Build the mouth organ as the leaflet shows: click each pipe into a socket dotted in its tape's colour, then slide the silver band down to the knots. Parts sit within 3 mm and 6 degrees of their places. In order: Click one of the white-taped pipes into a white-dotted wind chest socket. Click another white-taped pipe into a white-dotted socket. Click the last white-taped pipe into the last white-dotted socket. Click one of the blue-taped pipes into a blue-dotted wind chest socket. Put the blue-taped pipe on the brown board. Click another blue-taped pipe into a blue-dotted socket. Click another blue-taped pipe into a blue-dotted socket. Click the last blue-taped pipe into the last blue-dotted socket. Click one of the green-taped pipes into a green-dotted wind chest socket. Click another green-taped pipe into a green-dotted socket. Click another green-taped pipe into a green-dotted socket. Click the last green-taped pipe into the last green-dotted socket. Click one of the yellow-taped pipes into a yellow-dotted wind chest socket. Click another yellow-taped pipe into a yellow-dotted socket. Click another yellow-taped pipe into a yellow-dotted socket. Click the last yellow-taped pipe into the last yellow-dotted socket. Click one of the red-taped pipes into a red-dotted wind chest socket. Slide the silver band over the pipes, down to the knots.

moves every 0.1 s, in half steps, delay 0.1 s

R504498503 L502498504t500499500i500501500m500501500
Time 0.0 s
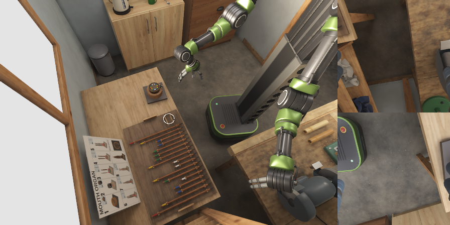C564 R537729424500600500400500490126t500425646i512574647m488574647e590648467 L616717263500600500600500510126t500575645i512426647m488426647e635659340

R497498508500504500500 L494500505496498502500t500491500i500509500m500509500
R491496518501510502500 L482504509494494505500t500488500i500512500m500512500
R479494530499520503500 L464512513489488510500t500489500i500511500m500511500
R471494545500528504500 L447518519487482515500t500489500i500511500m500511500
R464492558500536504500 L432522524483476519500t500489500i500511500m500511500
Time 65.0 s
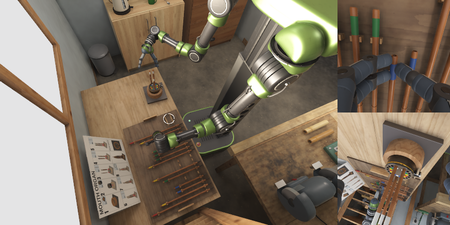C564 R463745466501573432582538543126t500425646i512574647m488574647e549712465 L485775326500600500462500592003t500510644i512490646m488490646e573710340

L501478502501502506500
L498456505503506514500
L493424517501510526500
L485404529502514532500
L474392544500516538500
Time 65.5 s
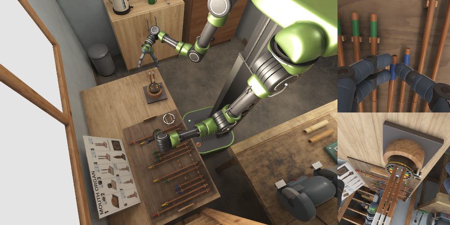C564 R462745466501573432582538543126t500425646i512574647m488574647e549712465 L483765329489599501466495594003t500510644i512490646m488490646e577712341

L468390553501516539500
L464392562501516539500
L462398568502518541500
L460402573502518541500
L460406577502518541500
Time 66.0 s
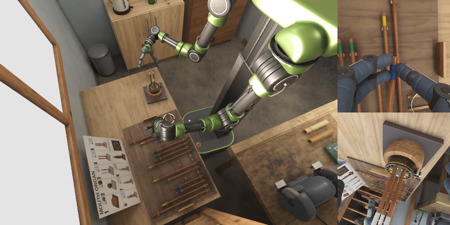C564 R462745466501573432582538543126t500425646i512574647m488574647e549712465 L475744341462592505480487597003t500509644i512490646m488490646e581713344

L462412581502518541500
L462416583503518543500
L464420586503518543500
L465424588503518543500
L469430591503520543500t500489495i500512495m500512495
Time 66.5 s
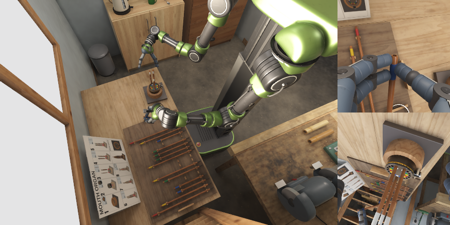C564 R462745466501573432582538543126t500425646i512574647m488574647e549712465 L466727358438578512497482598003t500509644i512490646m488490646e583713347

L471438592502520546500
L477444594502520546500
L482450596502518546500
L488456599504518545500
L493462599504520545500
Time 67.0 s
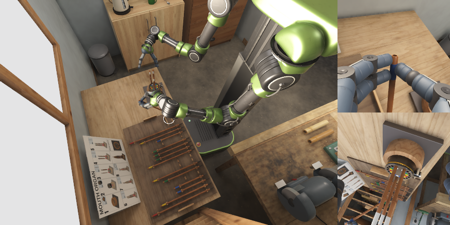C564 R462745466501573432582538543126t500425646i512574647m488574647e549712465 L461715378420555522515483597003t500510644i512490646m488490646e585713349

L500468600502520546500
L505474602502520546500
L513482605502518546500
L520490606501518544500
L527496607503520543500
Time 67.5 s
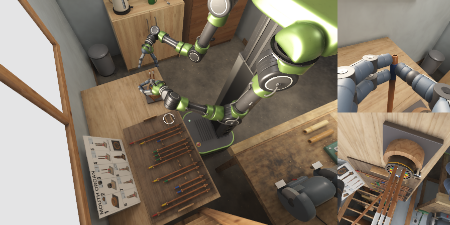C564 R462745466501573432582538543126t500425646i512574647m488574647e549712465 L461710400410528534533489594003t500510644i512490646m488490646e589714350

L534502606502520541500
L536506596502516537500
L536508583502514532500
L530506566501510526500
L524504549501508520500
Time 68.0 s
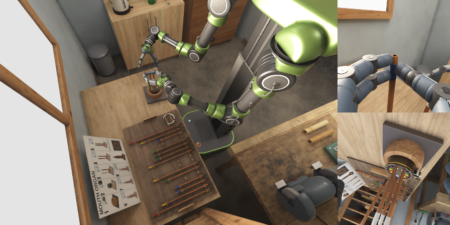C564 R462745466501573432582538543126t500425646i512574647m488574647e549712465 L467710418410507544544497590003t500510644i512490646m488490646e591714350

L516502528
hold
L506500504501502502500
hold
hold
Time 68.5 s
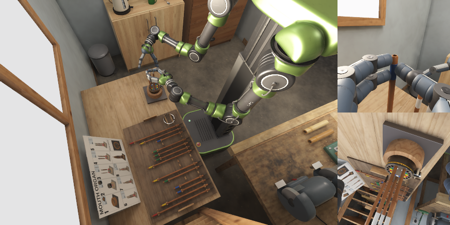C564 R462745466501573432582538543126t500425646i512574647m488574647e549712465 L469711423411501546546500589003t500510644i512490646m488490646e592714351

L502498499
L506498499t500489496m500512494
L518500500
L525502501
L528502502
L521504503
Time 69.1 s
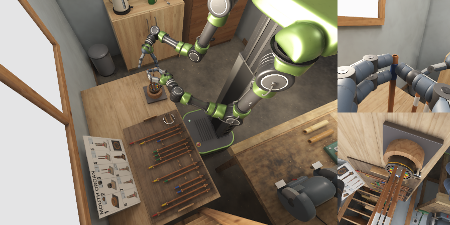C564 R462745466501573432582538543126t500425646i512574647m488574647e549712465 L471711423411501546546499589003t500511645i512491646m488491645e593714350

L513506500
L506508499
L504510498
L502508499m500510496
hold
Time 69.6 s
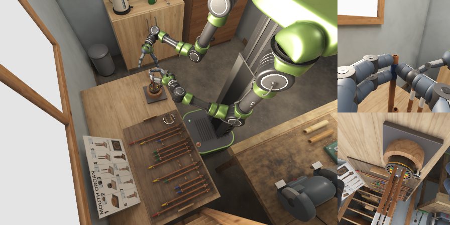C564 R462745466501573432582538543126t500425646i512574647m488574647e549712465 L473713423411500546546500589003t500511645i512491646m488491645e595714349

hold
L504502498
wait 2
L502492499
L501484497
L494482496
L484486494
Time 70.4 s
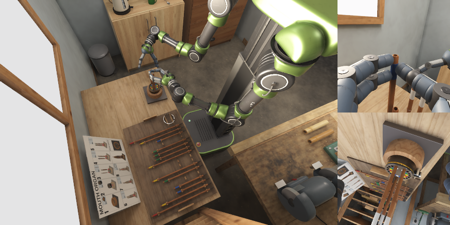C564 R462745466501573432582538543126t500425646i512574647m488574647e549712465 L473712423411501546546499589003t500511645i512491646m488491645e595714349

L477492493
L477496493t500491495i500505498m500505498
L484500494
L492498497t500501503i500498503m500498503
L499498498
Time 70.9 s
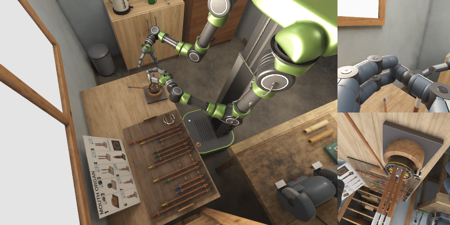C564 R462745466501573432582538543126t500425646i512574647m488574647e549712465 L469711423411501547547499589000t500504642i512496644m488496643e591714351

Li500500502m500500502
Lt500497499i500502500m500502500
hold
hold
hold
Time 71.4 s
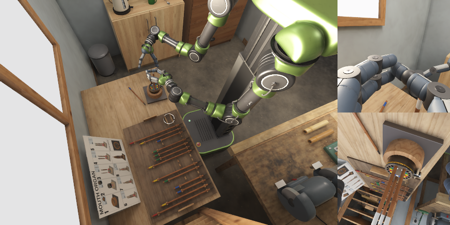C564 R462745466501573432582538543126t500425646i512574647m488574647e549712465 L469711423411501546546499589000t500504645i512495646m488495646e591714351

Li500502499
hold
hold
hold
hold
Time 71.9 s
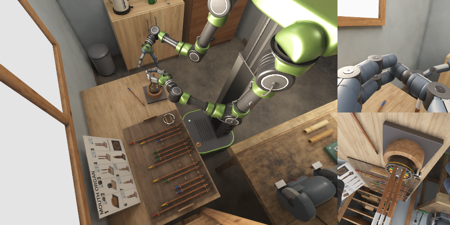C564 R462745466501573432582538543126t500425646i512574647m488574647e549712465 L469711423411501546546499589000t500504645i512496646m488495646e591714351

hold
hold
hold
L513494489501500497500t500498499
L522494481502498495500t500502500i500498500m500498500
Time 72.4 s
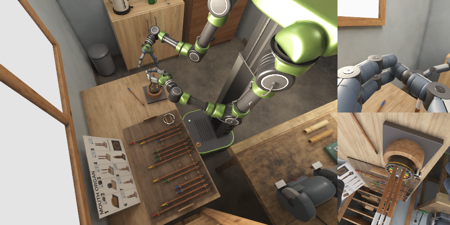C564 R462745466501573432582538543126t500425646i512574647m488574647e549712465 L469711423411501546546499589000t500504645i512496646m488495646e591714351

L529496464500494487500t500507500i500493500m500493500
L534504450500492478500t500511501i500490501m500491501
L535518430502488468500m500492501
L534532415503486461500
L531542403503484456500t500502500i500498500
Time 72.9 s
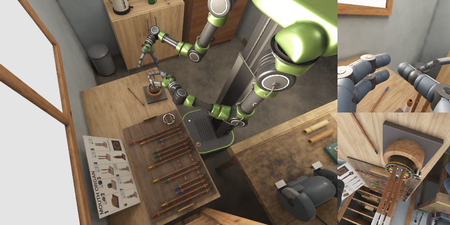C564 R462745466501573432582538543126t500425646i512574647m488574647e549712465 L474712413410513542542493591011t500515646i512487647m488487647e598714348

L527550400501484453500
L524556397501484453500
L521560396501482453500
L518564396501482453500
L515566395501482453500
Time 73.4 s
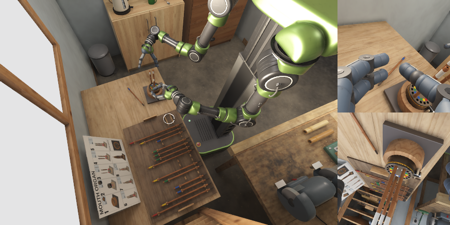C564 R462745466501573432582538543126t500425646i512574647m488574647e549712465 L479725391416544532525479595013t500516646i512486647m488486647e607713348

L514568395503482452500
L512570396503482452500
L510570397501482453500
L508570398501484453500
L508572398501484453500
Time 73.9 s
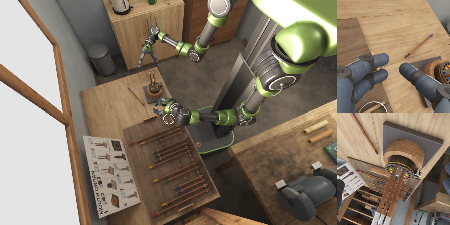C564 R462745466501573432582538543126t500425646i512574647m488574647e549712465 L481740370432569524506472596013t500516646i512485647m488486647e604714350

L506574399501484453500
L506574402501482453500
L506576403501482453500
L506576406501482451500
L505576409501484451500
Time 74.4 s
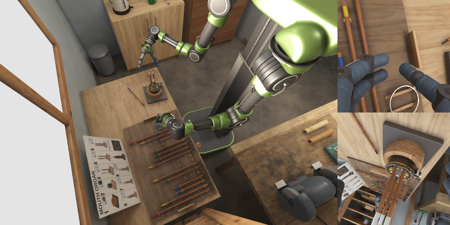C564 R462745466501573432582538543126t500425646i512574647m488574647e549712465 L482754352453586519488472595013t500516646i512485647m488486647e595714348

L503574414501484451500
L501574420501484453500
L501566433501484457500
L500556449501486462500
L501542466500490469500
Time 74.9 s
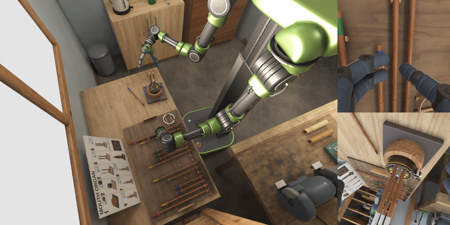C564 R462745466501573432582538543126t500425646i512574647m488574647e549712465 L483771334484597517467479592013t500516646i512485647m488486647e578712341

L502530481500492478500
hold
L501508497
hold
hold
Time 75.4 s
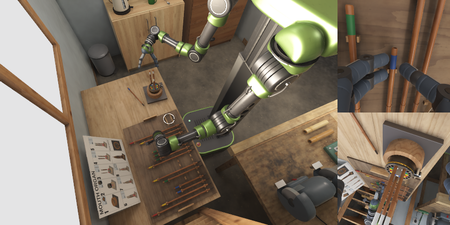C564 R463745466501573432582538543126t500425646i512574647m488574647e549712465 L483775332493598516462482591013t500516646i512486647m488486647e573710339

L502498499
hold
L500504500499500498500
L498514501
L496522502
L498528501
L499528503
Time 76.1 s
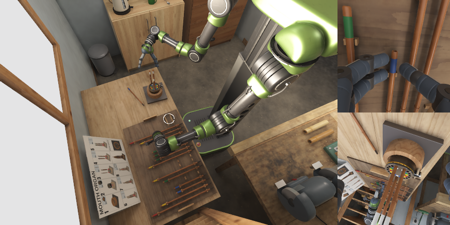C564 R462745466501573432582538543126t500425646i512574647m488574647e549712465 L482778332494599516462483591013t500516646i512486647m488486647e572710339

L501522502
L501514502
hold
hold
hold
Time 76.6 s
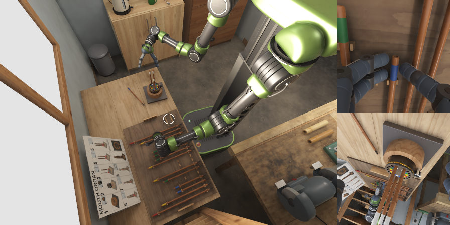C564 R462745466501573432582538543126t500425646i512574647m488574647e549712465 L482781333494599516462483591013t500516646i512486647m488486647e571710338

hold
L502500499t500494500i500505500m500506500
hold
Lt500494500i500505500m500506500
Lt500498499i500501499m500502499
L503492501t500493497i500505498m500506497
L503484501t500488494i500509496m500510495
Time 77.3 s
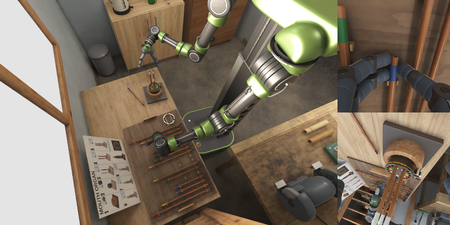C564 R462745466501573432582538543126t500425646i512574647m488574647e549712465 L482781333494599516462483591007t500512646i512488647m488489648e571710338

L503470501t500484492i500512495m500513494
L502460499t500485493
L502466499t500486494i500512495
Lt500487494
hold
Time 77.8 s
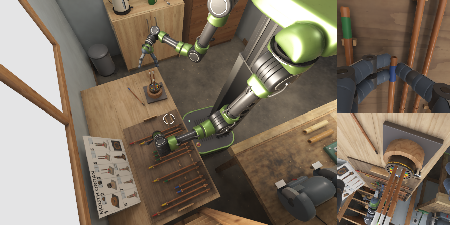C564 R462745466501573432582538543126t500425646i512574647m488574647e549712465 L482776333493599516462483591004t500510645i512489647m488490647e572710339

hold
hold
L501478502501502506500
L499452507500506513500
L491420518499510525500
L484396530497512535500
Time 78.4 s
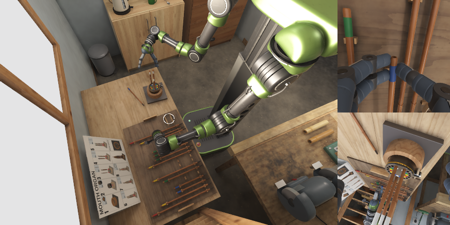C564 R462745466501573432582538543126t500425646i512574647m488574647e549712465 L482771333490598516464481592004t500510645i512489647m488490647e574711340

L474384544498514541500
L467382552499514543500
L463386560499516543500
L461390566497516544500
L462396572498516546500
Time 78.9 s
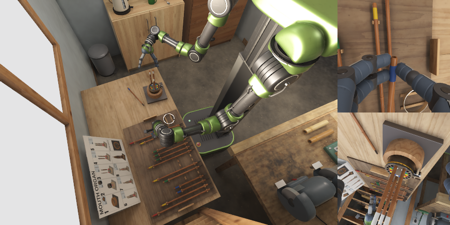C564 R463745466501573432582538543126t500425646i512574647m488574647e549712465 L475748343464592516480475595004t500510645i512489647m488490647e580712343

L462400576498516546500
L462406581499516547500
L462412583499516547500
L466418585499516547500i500513494m500513494
L469424588499516547500
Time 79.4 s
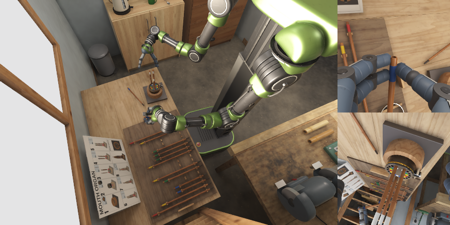C564 R462745466501573432582538543126t500425646i512574647m488574647e549712465 L466729359439577520499474596004t500510645i512489647m488490647e583713346

L474430593499518547500
L479438595499518547500
L485446596499518549500
L490452598499516549500
L498462601499516549500
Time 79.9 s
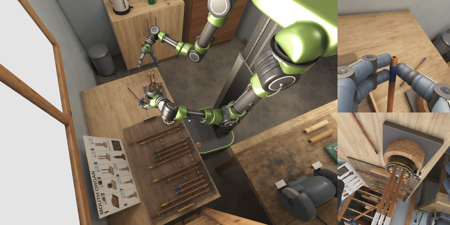C564 R462745466501573432582538543126t500425646i512574647m488574647e549712465 L460715378420554528518478596004t500510645i512489646m488490647e585713348

L504468605497516548500
L512478607497518548500
L519484608497518548500
L527492611499518547500
L535498612498516546500
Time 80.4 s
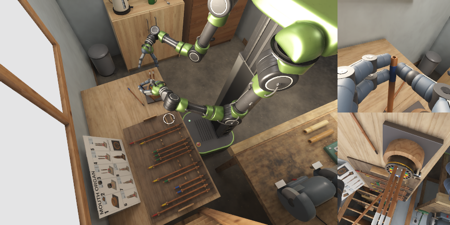C564 R462745466501573432582538543126t500425646i512574647m488574647e549712465 L461709400411525537535489593004t500510645i512489646m488490647e589714350

L536504602500514540500
L537508591499512534500
L532508571500510527500
L525506552499508521500
L518502532
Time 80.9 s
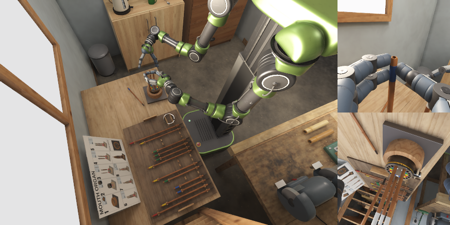C564 R462745466501573432582538543126t500425646i512574647m488574647e549712465 L468710420411503545545500590004t500510645i512489646m488490647e591714350

hold
Lt500488495
hold
hold
L514500502501500502500
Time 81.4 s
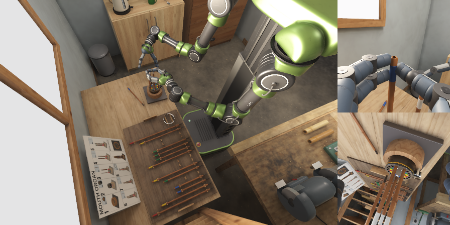C564 R462745466501573432582538543126t500425646i512574647m488574647e549712465 L469710423411500546546502589004t500510645i512489646m488490647e592714351

L525500506
L532502507
L529502506
L521504501
L511504499
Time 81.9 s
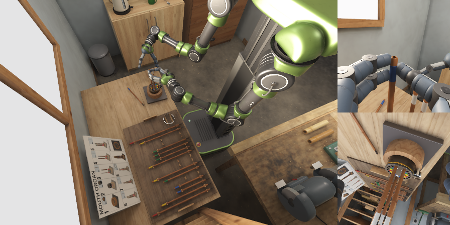C564 R462745466501573432582538543126t500425646i512574647m488574647e549712465 L473711424411499546546502589004t500510645i512489646m488490647e595714349

L504504500
hold
hold
hold
L505500496
L505502496
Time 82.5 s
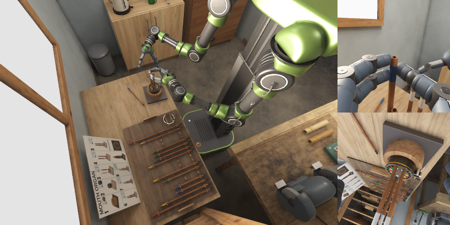C564 R462745466501573432582538543126t500425646i512574647m488574647e549712465 L474712424411499546546502589004t500510645i512489646m488490647e595714349

L505506496
L503508496
L504506498
hold
hold
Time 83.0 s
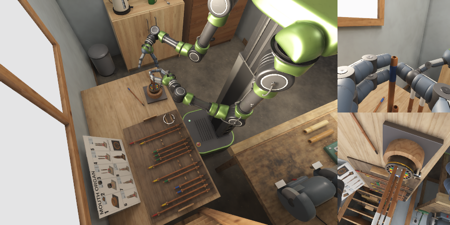C564 R462745466501573432582538543126t500425646i512574647m488574647e549712465 L474713423411499546546502589004t500510645i512489646m488490647e596714349

L504500498
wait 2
L502508499
L502518499499500498500
L500526500
L499528498
